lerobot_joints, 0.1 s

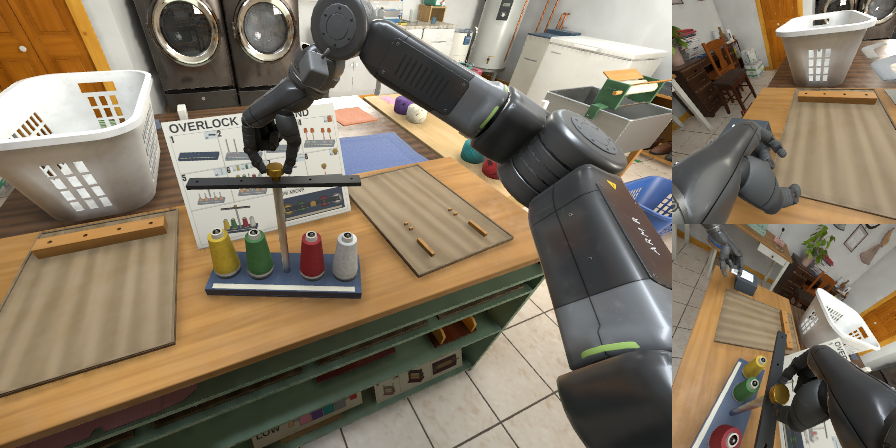R joints 105 36 -74 83 103 -75 -10, 545 -101 1090, 0 0 -100, 50 87 0, 13, tips 11 27 125, 18 65 125, 7 44 69, -10 42 62, -22 41 56. L joints 76 91 -74 119 63 -47 78, 469 392 932, 24 -41 -88, -87 -50 0, 26, tips 15 -19 124, 15 -75 126, 7 -43 74, -10 -41 66, -21 -39 60. Torso joints 239. Base. Head -22 36. Camera 119 -31 1336, 69 -30 -66, -37 -93 3
{"right_j1.pos": 105.1, "right_j2.pos": 36.0, "right_j3.pos": -74.4, "right_j4.pos": 82.9, "right_j5.pos": 102.6, "right_j6.pos": -75.5, "right_j7.pos": -10.2, "right_grip.pos": 14, "right_thumb_x.pos": 10.9, "right_thumb_y.pos": 26.6, "right_thumb_z.pos": 124.6, "right_index_x.pos": 18.0, "right_index_y.pos": 65.1, "right_index_z.pos": 125.5, "right_middle_x.pos": 6.6, "right_middle_y.pos": 44.2, "right_middle_z.pos": 69.4, "right_ring_x.pos": -9.9, "right_ring_y.pos": 41.6, "right_ring_z.pos": 62.1, "right_little_x.pos": -21.6, "right_little_y.pos": 40.9, "right_little_z.pos": 55.9, "left_j1.pos": 75.7, "left_j2.pos": 91.5, "left_j3.pos": -74.4, "left_j4.pos": 119.1, "left_j5.pos": 63.3, "left_j6.pos": -47.0, "left_j7.pos": 78.0, "left_grip.pos": 27, "left_thumb_x.pos": 15.1, "left_thumb_y.pos": -18.5, "left_thumb_z.pos": 124.2, "left_index_x.pos": 14.6, "left_index_y.pos": -75.5, "left_index_z.pos": 125.5, "left_middle_x.pos": 6.7, "left_middle_y.pos": -43.1, "left_middle_z.pos": 74.0, "left_ring_x.pos": -10.0, "left_ring_y.pos": -40.5, "left_ring_z.pos": 65.8, "left_little_x.pos": -21.2, "left_little_y.pos": -38.6, "left_little_z.pos": 60.0, "t1.pos": 239.4, "forward.pos": 0.0, "left.pos": 0.0, "turn_left.pos": 0.0, "pan.pos": -21.8, "tilt.pos": 36.3}

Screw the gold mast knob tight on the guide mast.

{"right_j1.pos": 105.1, "right_j2.pos": 36.0, "right_j3.pos": -74.4, "right_j4.pos": 83.1, "right_j5.pos": 102.6, "right_j6.pos": -75.5, "right_j7.pos": -10.1, "right_grip.pos": 0, "right_thumb_x.pos": 16.4, "right_thumb_y.pos": 30.7, "right_thumb_z.pos": 123.6, "right_index_x.pos": 15.7, "right_index_y.pos": 62.6, "right_index_z.pos": 124.5, "right_middle_x.pos": 6.6, "right_middle_y.pos": 44.2, "right_middle_z.pos": 69.5, "right_ring_x.pos": -9.9, "right_ring_y.pos": 41.6, "right_ring_z.pos": 62.3, "right_little_x.pos": -21.0, "right_little_y.pos": 41.0, "right_little_z.pos": 55.1, "left_j1.pos": 75.7, "left_j2.pos": 91.5, "left_j3.pos": -74.4, "left_j4.pos": 119.1, "left_j5.pos": 63.3, "left_j6.pos": -47.0, "left_j7.pos": 78.0, "left_grip.pos": 27, "left_thumb_x.pos": 15.3, "left_thumb_y.pos": -19.0, "left_thumb_z.pos": 124.2, "left_index_x.pos": 14.6, "left_index_y.pos": -75.5, "left_index_z.pos": 125.5, "left_middle_x.pos": 6.7, "left_middle_y.pos": -43.5, "left_middle_z.pos": 73.4, "left_ring_x.pos": -10.1, "left_ring_y.pos": -40.6, "left_ring_z.pos": 65.8, "left_little_x.pos": -20.9, "left_little_y.pos": -38.6, "left_little_z.pos": 60.1, "t1.pos": 239.4, "forward.pos": 0.0, "left.pos": -0.2, "turn_left.pos": 0.0, "pan.pos": -21.8, "tilt.pos": 36.3}
